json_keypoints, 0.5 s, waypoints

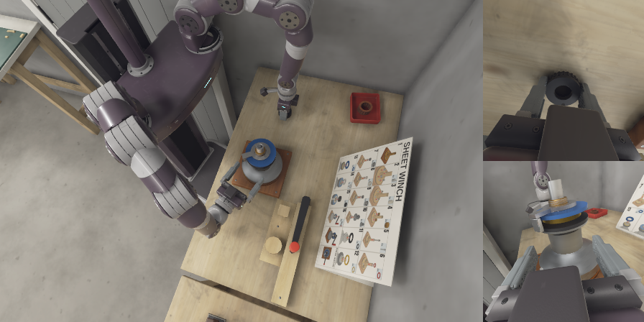R 386 -77 124, 6 100 -2, 100 -6 1, 94. L 344 263 15, 0 0 -100, 25 -97 0, 54. Base. Camera 619 -305 1033, -28 26 -92, 84 54 -11
{"right": {"points": [378.7, -196.8, 126.5, 329.4, -73.5, 123.3, 443.1, -80.7, 123.9]}, "left": {"points": [344.0, 263.1, 135.3, 352.9, 226.8, 15.4, 334.2, 298.3, 15.2]}, "base": [0.0, 0.0, 0.000]}

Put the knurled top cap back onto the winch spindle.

{"right": {"points": [378.7, -196.9, 126.7, 329.4, -73.5, 123.4, 443.1, -80.7, 124.0]}, "left": {"points": [344.4, 261.5, 187.9, 351.9, 230.0, 68.0, 335.7, 292.0, 67.8]}, "base": [0.1, 0.0, 0.000]}
